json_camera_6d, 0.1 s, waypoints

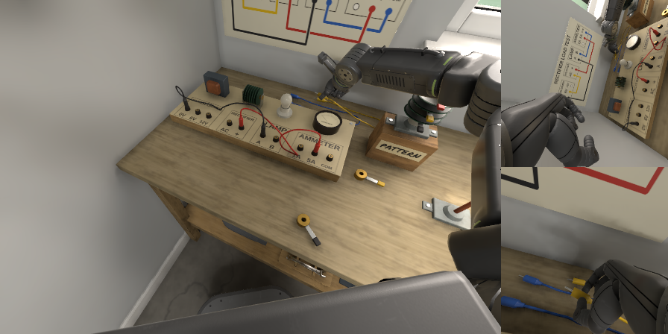R 244 -236 702, -37 42 83, 64 -53 55, 2, tips 14 28 91, 15 48 92, 5 38 53, -9 35 47, -18 35 43. L -234 -289 331, -26 25 93, -75 56 -36, 13, tips 14 -21 91, 14 -57 92, 5 -37 62, -8 -34 56, -18 -33 50. Base. Camera 482, 0 -59 -81
{"right": {"position": [0.244, -0.236, 0.702], "rotation": [-0.671, -0.738, 0.075, 0.644, -0.530, 0.552], "gripper": 0.002, "thumb": [0.014, 0.028, 0.091], "index": [0.015, 0.048, 0.092], "middle": [0.005, 0.038, 0.053], "ring": [-0.009, 0.035, 0.047], "little": [-0.018, 0.035, 0.043]}, "left": {"position": [-0.234, -0.289, 0.331], "rotation": [0.613, 0.789, -0.045, -0.746, 0.560, -0.361], "gripper": 0.013, "thumb": [0.014, -0.021, 0.091], "index": [0.014, -0.057, 0.092], "middle": [0.005, -0.037, 0.062], "ring": [-0.008, -0.034, 0.056], "little": [-0.018, -0.033, 0.050]}, "base": [0.000, 0.000, 0.000]}

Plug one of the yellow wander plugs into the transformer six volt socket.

{"right": {"position": [0.249, -0.262, 0.660], "rotation": [-0.863, -0.498, 0.082, 0.476, -0.749, 0.460], "gripper": 0.001, "thumb": [0.016, 0.038, 0.085], "index": [0.018, 0.037, 0.086], "middle": [0.005, 0.038, 0.053], "ring": [-0.008, 0.034, 0.048], "little": [-0.018, 0.034, 0.043]}, "left": {"position": [-0.234, -0.289, 0.330], "rotation": [0.612, 0.790, -0.042, -0.747, 0.559, -0.360], "gripper": 0.013, "thumb": [0.014, -0.021, 0.091], "index": [0.014, -0.058, 0.092], "middle": [0.005, -0.037, 0.062], "ring": [-0.008, -0.034, 0.055], "little": [-0.018, -0.033, 0.050]}, "base": [0.001, 0.000, 0.001]}
